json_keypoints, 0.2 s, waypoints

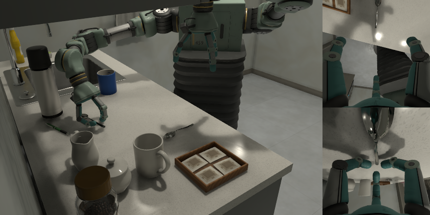R 551 -348 16, 21 45 -87, -60 76 25, 24, tips 0 -21 133, 17 10 133, -17 10 133. L 453 -11 228, 0 0 -100, 0 -100 0, 142, tips 0 82 147, 71 -41 147, -71 -41 147. Camera 1312 51 505, -86 -20 -47, -21 98 -3
{"right": {"points": [525.7, -402.0, 119.8, 564.2, -364.5, 10.2, 537.7, -330.7, 21.5], "thumb": [0.0, -20.6, 132.6], "index": [17.2, 10.1, 132.8], "middle": [-17.2, 10.1, 132.8]}, "left": {"points": [453.0, -10.8, 347.9, 452.8, -91.6, 227.7, 452.6, 70.5, 228.0], "thumb": [0.0, 82.0, 146.6], "index": [71.1, -41.0, 146.5], "middle": [-71.1, -41.1, 146.5]}}

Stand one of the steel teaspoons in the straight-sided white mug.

{"right": {"points": [525.9, -401.1, 106.1, 564.4, -363.6, -3.5, 537.9, -329.9, 7.7], "thumb": [0.0, -21.5, 132.6], "index": [17.4, 10.3, 133.0], "middle": [-17.4, 10.3, 133.0]}, "left": {"points": [452.7, -10.5, 348.0, 452.6, -91.5, 227.9, 452.6, 70.6, 228.0]}}
